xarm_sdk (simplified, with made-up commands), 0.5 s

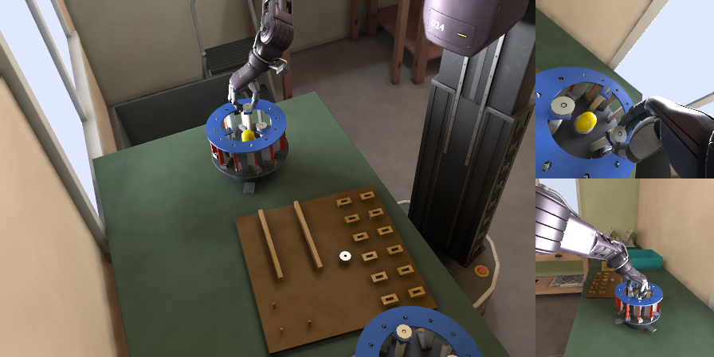R 461 -331 1029, 0 0 -100, 88 -48 0, 18, tips 11 23 105, 19 55 105, 6 51 105, -8 36 47, -19 35 43. Base. Camera 1038 526 1853, -40 -56 -73, -75 65 -9
arm.set_servo_cartesian([460.5, -330.8, 1029.2, 180.0, -0.3, 61.2])
arm.set_gripper_position(188)
arm.move_thumb(10.9, 22.7, 104.5)
arm.move_index(19.3, 55.1, 105.4)
arm.move_middle(5.6, 51.1, 104.9)
arm.move_ring(-8.2, 36.1, 46.9)
arm.move_little(-18.6, 35.4, 42.8)
base.move(0.0, 0.0, 0.0)

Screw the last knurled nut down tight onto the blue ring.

arm.set_servo_cartesian([465.8, -300.6, 1063.7, 180.0, -0.4, 63.6])
arm.set_gripper_position(467)
arm.move_thumb(12.2, 10.9, 104.4)
arm.move_index(19.2, 68.3, 105.2)
arm.move_middle(5.6, 67.3, 104.7)
arm.move_ring(-8.2, 34.1, 52.1)
arm.move_little(-17.4, 32.7, 48.2)
base.move(0.1, 0.1, 0.0)
